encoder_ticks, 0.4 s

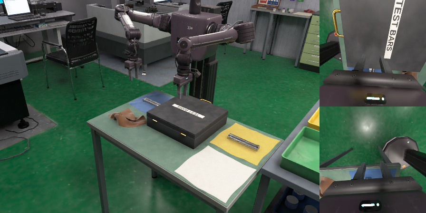R joints 111 52 -117 123 -74 5 68, 394 -209 110, 0 0 -100, -100 -1 0, 42. L joints 116 50 -119 119 -74 10 67, 419 210 135, 0 0 -100, 100 1 0, 41. Torso joints 668. Base. Camera 1495 1012 797, -65 -59 -48, -67 74 1
3306,2643,716,3447,1201,2100,2817,42,3371,2614,689,3399,1204,2164,2809,41,668,0,0,2048

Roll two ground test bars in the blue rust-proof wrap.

3294,2606,726,3418,1207,2106,2827,42,3358,2579,701,3377,1210,2170,2824,41,668,0,0,2048
